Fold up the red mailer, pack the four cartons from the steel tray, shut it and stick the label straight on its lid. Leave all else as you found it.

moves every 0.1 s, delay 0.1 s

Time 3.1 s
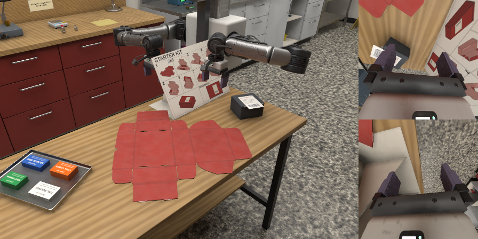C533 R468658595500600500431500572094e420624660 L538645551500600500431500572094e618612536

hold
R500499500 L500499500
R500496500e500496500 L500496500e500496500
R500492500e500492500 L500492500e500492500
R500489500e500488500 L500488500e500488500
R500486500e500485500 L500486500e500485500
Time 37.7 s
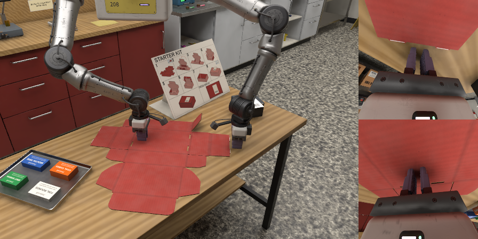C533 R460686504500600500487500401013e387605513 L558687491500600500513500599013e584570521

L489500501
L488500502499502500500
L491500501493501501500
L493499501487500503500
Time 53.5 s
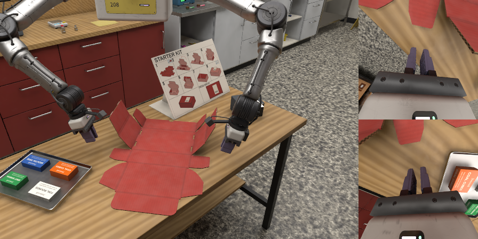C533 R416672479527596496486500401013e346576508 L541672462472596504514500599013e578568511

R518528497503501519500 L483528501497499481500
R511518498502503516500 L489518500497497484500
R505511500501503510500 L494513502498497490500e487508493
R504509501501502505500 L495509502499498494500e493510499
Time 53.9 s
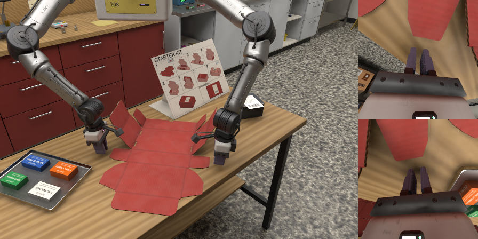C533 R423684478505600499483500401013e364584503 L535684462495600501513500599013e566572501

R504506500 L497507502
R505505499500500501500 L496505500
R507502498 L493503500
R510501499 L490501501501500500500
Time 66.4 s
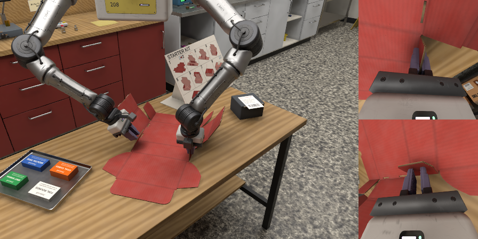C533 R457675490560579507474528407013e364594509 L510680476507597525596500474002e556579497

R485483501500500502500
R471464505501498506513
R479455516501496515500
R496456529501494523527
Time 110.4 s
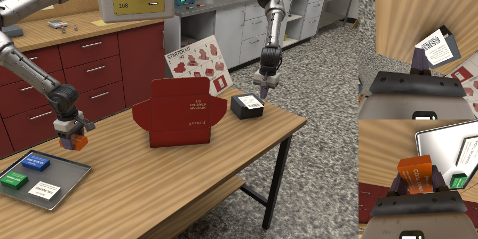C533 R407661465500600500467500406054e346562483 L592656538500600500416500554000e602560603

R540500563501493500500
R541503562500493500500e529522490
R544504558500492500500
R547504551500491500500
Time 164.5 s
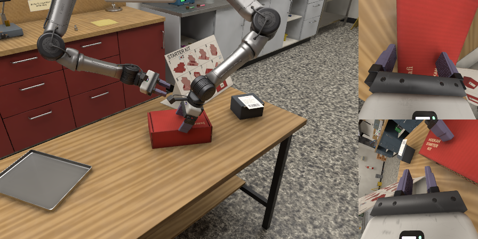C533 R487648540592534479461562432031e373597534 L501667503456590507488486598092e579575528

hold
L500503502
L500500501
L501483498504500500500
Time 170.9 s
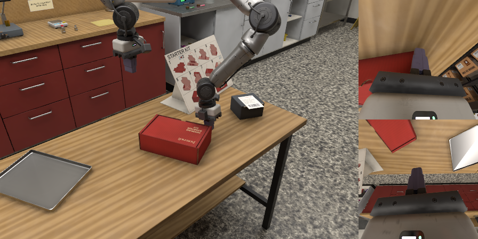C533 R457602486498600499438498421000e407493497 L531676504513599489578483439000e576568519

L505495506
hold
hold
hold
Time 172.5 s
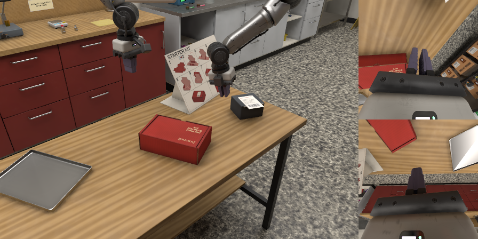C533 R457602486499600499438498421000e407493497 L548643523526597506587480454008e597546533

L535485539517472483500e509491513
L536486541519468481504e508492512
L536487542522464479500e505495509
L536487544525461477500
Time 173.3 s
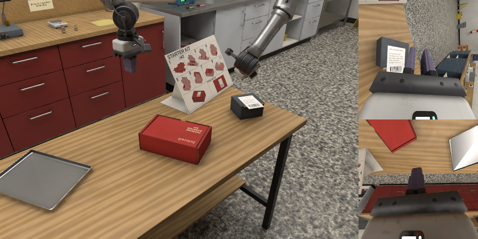C533 R457602486498600499438498421000e407493497 L577631557521547586573434518016e604543546

L529489537525459475500
L527490535524462477504
L526491533521466480500
L526492530519469482500
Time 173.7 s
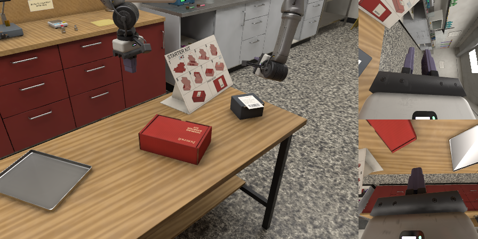C533 R457602486499600499438498421000e407493497 L589627572477513596533408521020e606543553

L525493528516474485500
L523494526514478487504
L521494524511481489500
L519494520509485491500
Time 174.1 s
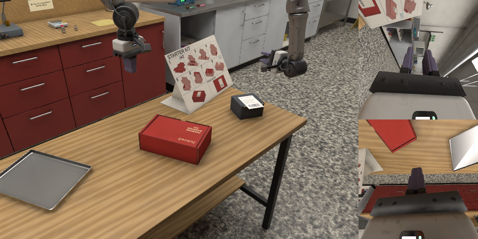C533 R457602486498600499438498421000e407493497 L599624583445502584507400506024e607544558

L512495512506491495500
hold
L500500500
hold
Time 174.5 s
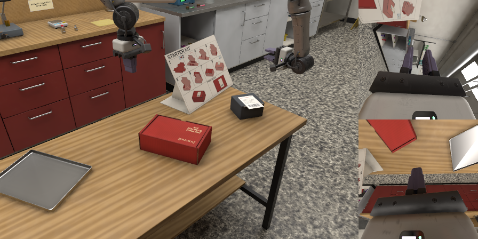C533 R457602486498600499438498421000e407493497 L603622587436500577500400500024e608545561

B500500499
B500500492
B500500477
B500500460
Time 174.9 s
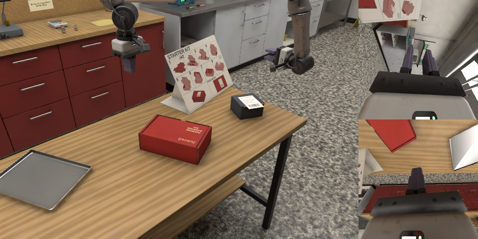C533 R456602486498600499437498422000e406493497 L603622585437500578500400500024e607545560

B500500445
B500500434
B500500428
B500500427
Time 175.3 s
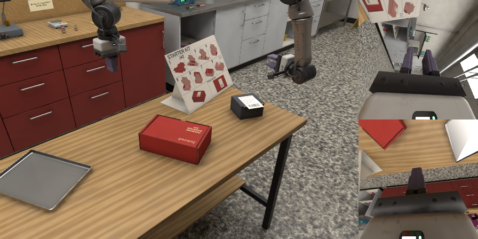C533 R438602488498600499425498433000e393493506 L600622562451500587500400500024e601545539

B500500431
B500500439
L500500501 B500500451
B500500466
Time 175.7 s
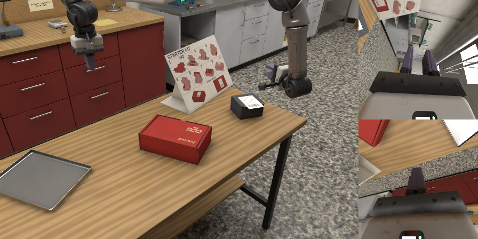C533 R419602494498600499414498449000e378493521 L592622536468500595500400500024e588545512

B500500483
hold
hold
hold
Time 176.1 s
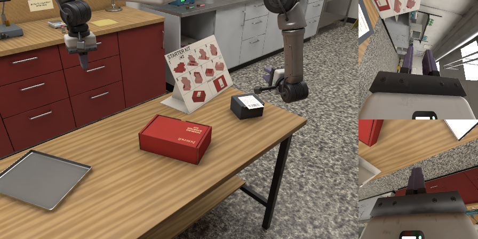C533 R415602496498600499412498453000e373493526 L589622530472500596500400500024e583545504

hold
hold
R500503500e500503500 L500503500e500503500
R500510500e500510500 L500510500e500510500
R500518500e500518500 L500518500e500518500
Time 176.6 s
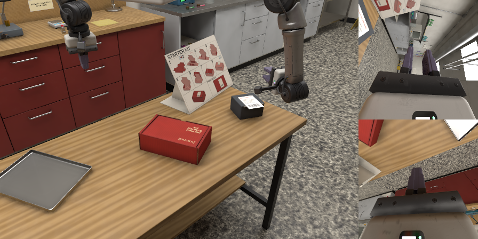C533 R415603496498600499412498453000e373493526 L589623530472500596500400500024e583545504

R500525501e500524499 L500525500e499525499
R500528500e501527498 L500528500e497528498
R500526500e501525499 L500526500e498526499
R500523500e500523500 L500523500e500523500
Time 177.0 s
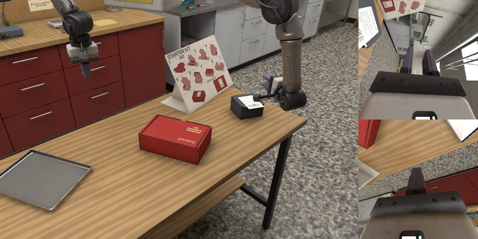C533 R415612496498600500412498453000e374503526 L589632530472500596500400500024e582555504

R500522500e500523500 L500522500e500522500
R500522500e500522500 L500522500e500522500
R500520500e500521500 L500521500e501520501
R500516500e499518502 L500516500e503516502
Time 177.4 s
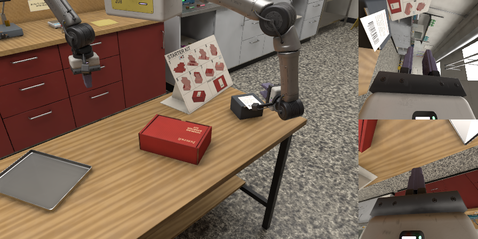C533 R415622496498600500412498453000e374512525 L589642530472500596500400500024e582564504

R500509500e499510502 L500508500e504508502
L500502500
hold
hold
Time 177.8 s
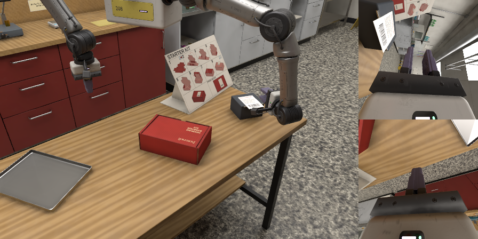C533 R415626496498600499412498453000e373517526 L589646530472500596500400500024e583568504

hold
R500500500 L499520500
L497540501e481543495
L494550504
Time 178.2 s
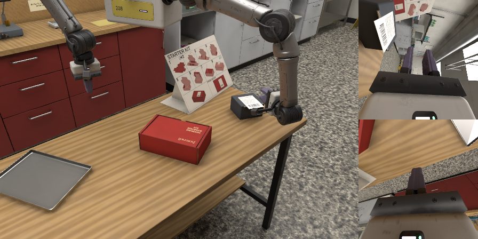C533 R415626496498600500412498453000e373517526 L589648530472500596500400500024e582571504

L494546508
L495534513
L494522518
L494510521
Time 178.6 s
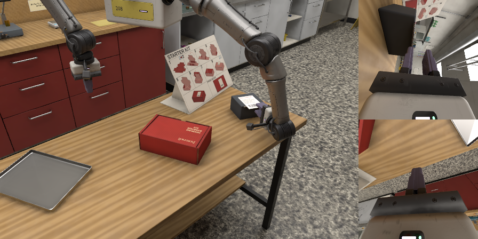C533 R415626496498600500412498453000e373517526 L587666533472499596501400499024e573591504

L495502518
L498499511
hold
hold
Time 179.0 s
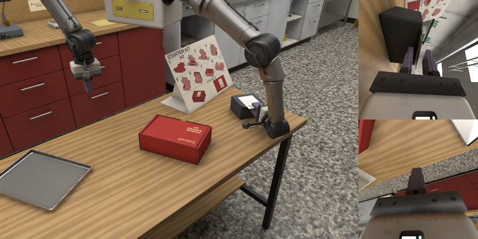C533 R415626496498600500412498453000e373517526 L585668540472500596500400500024e574591506

L499500500500500500476
hold
hold
hold
hold
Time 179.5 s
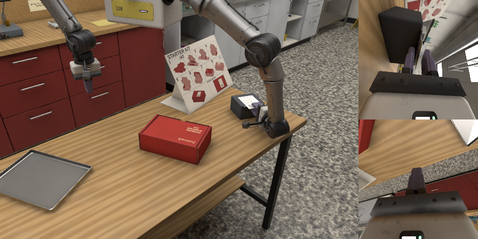C533 R415626496498600500412498453000e373517526 L585668541472500596500400500015e574591506

hold
hold
hold
L500499499
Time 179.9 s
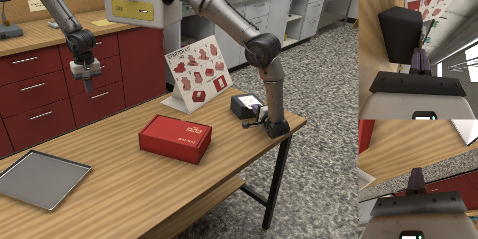C533 R415626496498600500412498453000e373517526 L585668540472500596500400500000e574591506

L501496499
L502490497
L504481490
L505474483
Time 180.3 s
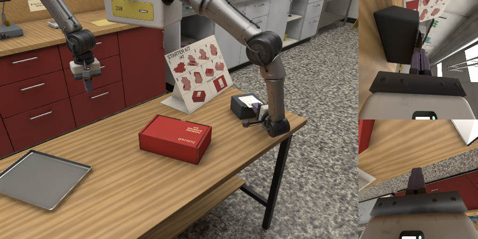C533 R415626496498600500412498453000e373517526 L585666540472500596500400500000e575589505

L505473483
L504478487
L503487492
hold
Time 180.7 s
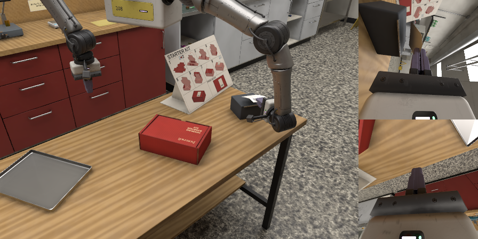C533 R415626496498600500412498453000e373517526 L587656534472500596500400500000e579579504

hold
L499500501
hold
hold
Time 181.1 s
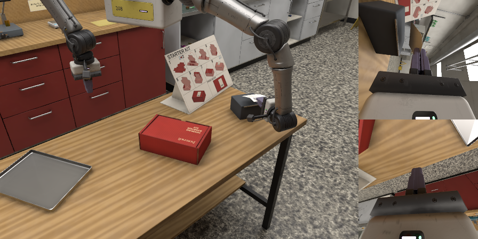C533 R415626496498600500412498453000e373517526 L587655533472500596500400500000e579578504

R517481490500486500500e489508501 L482491493500498500500
R530465481500474500500e488512500 L462482485501495501500
R525469483500478500500e493508500 L445482477502486502500
R510488493 L437488475504475503500
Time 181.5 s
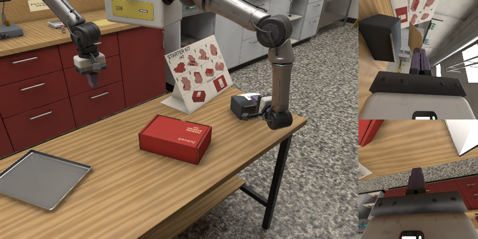C533 R422617491498600499424498435000e370519526 L577651530468499595501400499000e581573503

L430493476506463504500
L429495474507455505500
L433496473506453504500
L439496475505454502500
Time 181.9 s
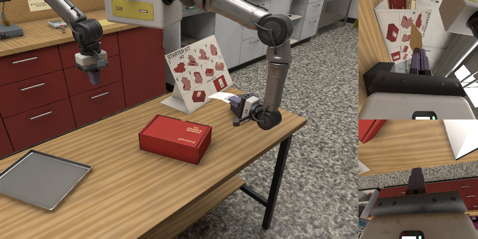C533 R423616491498600499427498432000e370520526 L549648519425490566509401494000e581572504

L445497478504455500500
L449497479504455498500
L452497480503453496500e504497505
L455497481503450495500
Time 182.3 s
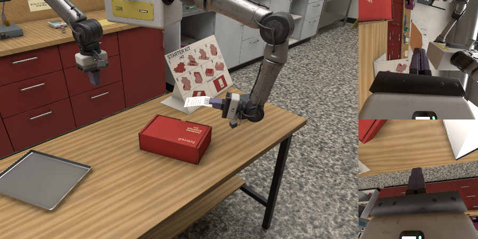C533 R423616491498600499427498432000e370520526 L527646511401488509512401495000e584571507

L459498483503449494500
L462499485503449493500
L466499487503451493500
L470500489503454493500
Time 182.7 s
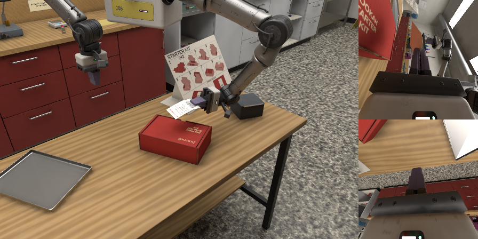C533 R424616491498600499427498432000e370520526 L510645504419496442506400499000e583575509

L474500491503460493500e478544501
L479500494502468494500
L487500496501481497500
L496501499501492499500
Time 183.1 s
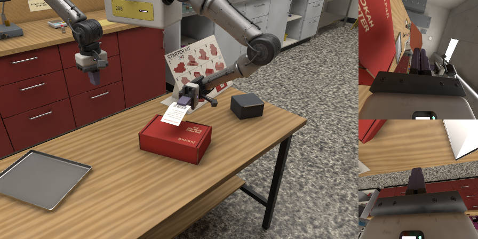C533 R423616491498600499427498432000e370520526 L500645500458503409499400497000e576591509

L501500500
hold
hold
hold
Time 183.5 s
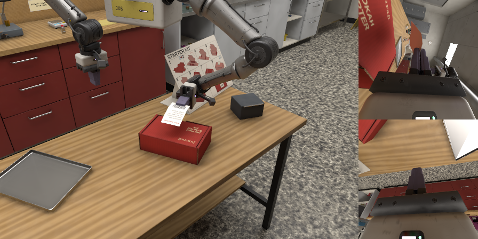C533 R423616491498600499427498432000e370520526 L500645500461504408499400496000e574594510

L499500499
L498500499 B499500502
L496500498500501500500 B499500504
L494500497500502500500 B498501507
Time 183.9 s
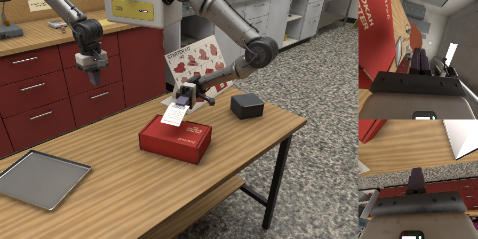C533 R424616491498600499427498432000e370520526 L499645500461504408499400496000e574594510

L492500495500502500500 B497501509
L490500494500502500500 B496502511
L488500495500503500500 B496502513
L487499492500503500500 B496502515
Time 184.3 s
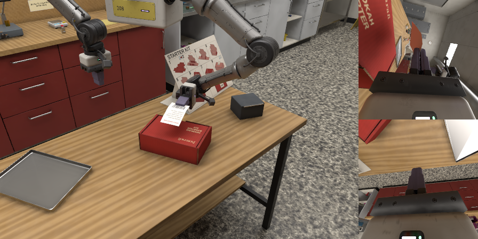C533 R428616491498600499429498430000e373520525 L499645500461504408499400496000e576595512

L485500492500503500500 B495502516
L482500492500504500500 B494502518
L481500491500504500500 B494503520
L480500491500505500500 B494504521
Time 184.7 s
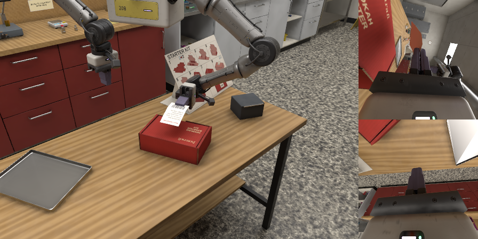C533 R434616491498600499432498426000e378520522 L499645500460504408499400497000e579596517

L480500488500505500500 B493503522
L478500489500505500500e490504489 B492503523
L476501491500505500500 B493504525
L477499489500505500500 B493505525
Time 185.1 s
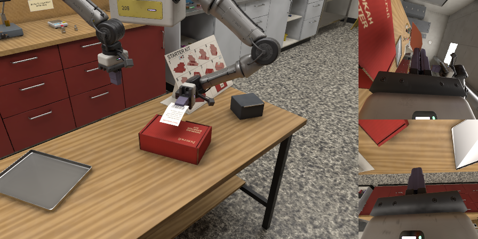C533 R443616492498600499437498422000e385520519 L498645500460503408499400497000e583598524

L478499488500505500500 B493504525
L475500490500505500500 B492504525
L474500490500505500500 B492505525
L476500489500505500500 B493505525
